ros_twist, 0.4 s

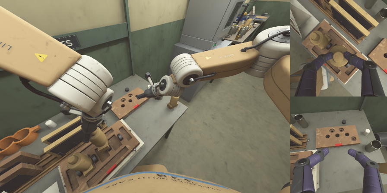R 478 -32 298, 59 36 -72, 51 -86 -1, 45, tips 0 -32 146, 0 30 147. L 277 199 303, 4 42 -91, 100 -9 0, 22, tips 0 19 146, 0 -20 146. Base. Camera 97 -6 689, 67 -5 -74, -8 -100 0

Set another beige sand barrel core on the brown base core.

right_twist: {linear: {x: 0.096, y: -0.224, z: -0.085}, angular: {x: -0.08, y: 0.30, z: -1.08}}
right_gripper: {position: 0.045}
right_thumb: {thumb_x: 0.000, thumb_y: 0.000, thumb_z: 0.000}
right_index: {index_x: 0.000, index_y: 0.000, index_z: 0.000}
left_twist: {linear: {x: -0.061, y: 0.029, z: -0.075}, angular: {x: 0.00, y: 0.01, z: 0.51}}
left_gripper: {position: 0.008}
left_thumb: {thumb_x: 0.000, thumb_y: 0.000, thumb_z: 0.000}
left_index: {index_x: 0.000, index_y: 0.000, index_z: 0.000}
cmd_vel: {linear: {x: 0.000, y: 0.000}, angular: {z: 0.000}}
